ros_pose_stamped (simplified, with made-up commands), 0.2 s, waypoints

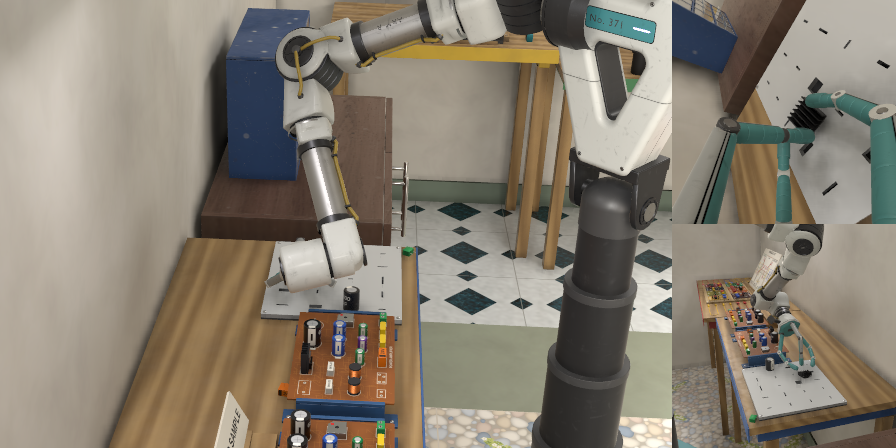R 245 -503 48, -56 -68 -48, 31 37 -88, 51, tips 0 30 179, 29 17 200, -29 16 200. Base. Camera 1398 826 1033, -61 -65 -45, -74 67 2
pose: {position: {x: 0.2454, y: -0.5033, z: 0.0484}, orientation: {x: -0.291, y: -0.810, z: 0.480, w: 0.172}}
gripper: {position: 0.0515}
thumb: {thumb_x: 0.0000, thumb_y: 0.0298, thumb_z: 0.1790}
index: {index_x: 0.0288, index_y: 0.0169, index_z: 0.1999}
middle: {middle_x: -0.0289, middle_y: 0.0163, middle_z: 0.1998}
base: {forward: 0.0000, left: 0.0000, turn_left: 0.000}

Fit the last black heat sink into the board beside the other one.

pose: {position: {x: 0.2440, y: -0.4998, z: 0.0395}, orientation: {x: -0.303, y: -0.805, z: 0.477, w: 0.180}}
gripper: {position: 0.0514}
thumb: {thumb_x: 0.0000, thumb_y: 0.0297, thumb_z: 0.1791}
index: {index_x: 0.0289, index_y: 0.0171, index_z: 0.1999}
middle: {middle_x: -0.0283, middle_y: 0.0168, middle_z: 0.1997}
base: {forward: -0.0001, left: 0.0001, turn_left: 0.000}
